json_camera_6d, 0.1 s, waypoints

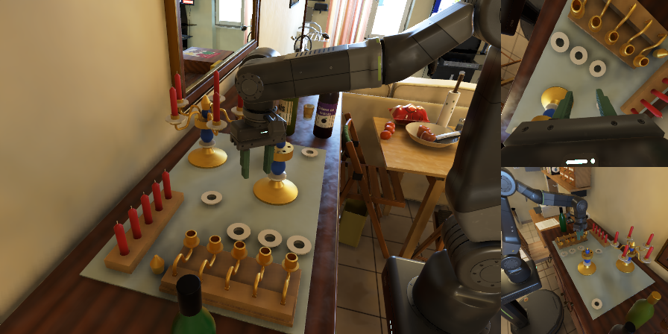R 13 6 713, -4 84 54, -91 19 -37, 44. Base. Camera 563, 4 -84 -54
{"arm": {"position": [0.013, 0.006, 0.713], "rotation": [0.413, 0.508, -0.756, -0.910, 0.194, -0.367], "gripper": 0.044}, "base": [0.000, 0.000, 0.000]}

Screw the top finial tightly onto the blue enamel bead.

{"arm": {"position": [-0.034, 0.039, 0.693], "rotation": [0.557, 0.467, -0.686, -0.829, 0.270, -0.489], "gripper": 0.044}, "base": [0.000, 0.000, 0.000]}
